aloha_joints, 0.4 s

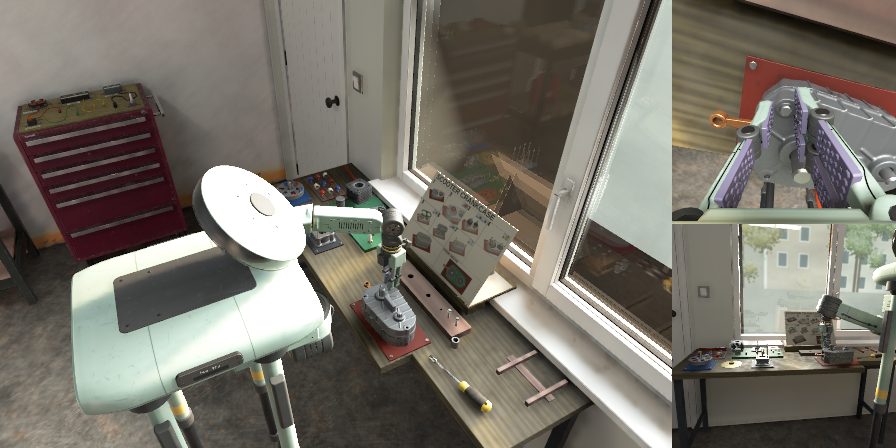R joints -89 109 88 115 72 84 -40, 606 212 99, 0 0 -100, 24 -97 0, 19. Torso joints 588. Base. Camera -6 -764 1209, 32 73 -60, 90 -43 -4
[-1.549, 1.894, 1.539, 2.014, 1.260, 1.463, -0.699, 0.16, 0.588, 0.000, 0.000, 0.000]

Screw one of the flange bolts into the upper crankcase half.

[-1.548, 1.894, 1.538, 2.017, 1.263, 1.463, -1.664, 0.16, 0.588, 0.000, 0.000, 0.000]
